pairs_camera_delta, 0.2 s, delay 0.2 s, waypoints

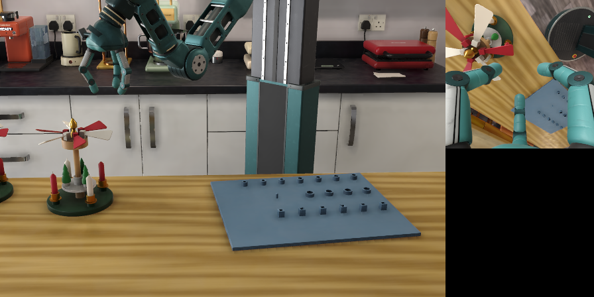R -280 -156 1321, -1 94 35, 93 -13 36, 60, tips 0 -38 153, 33 19 153, -33 19 153. Base. Camera 600, 1 -94 -35

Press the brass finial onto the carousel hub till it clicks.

done
